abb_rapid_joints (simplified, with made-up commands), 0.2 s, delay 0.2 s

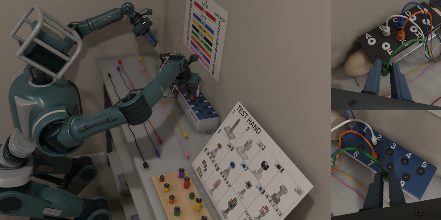R joints 127 32 -112 82 -69 61 4, 600 -123 153, 49 28 -82, 64 -76 13, 10. L joints 110 56 -85 69 -70 75 -36, 608 338 174, 53 -42 -74, -74 -66 -15, 16. Torso joints 141. Base. Camera -38 -1301 951, 34 76 -56, 93 -38 5
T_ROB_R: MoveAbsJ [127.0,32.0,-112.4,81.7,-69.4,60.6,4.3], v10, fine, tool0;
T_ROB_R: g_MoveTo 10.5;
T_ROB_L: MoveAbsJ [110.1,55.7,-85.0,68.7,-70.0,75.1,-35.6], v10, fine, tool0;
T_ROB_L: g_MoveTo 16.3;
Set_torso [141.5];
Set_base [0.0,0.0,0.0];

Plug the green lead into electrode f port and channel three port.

T_ROB_R: MoveAbsJ [122.1,32.2,-114.3,82.5,-79.2,41.6,19.9], v150, fine, tool0;
T_ROB_R: g_MoveTo 0.2;
T_ROB_L: MoveAbsJ [102.2,56.1,-82.4,72.5,-68.0,55.9,-26.7], v200, fine, tool0;
T_ROB_L: g_MoveTo 0.2;
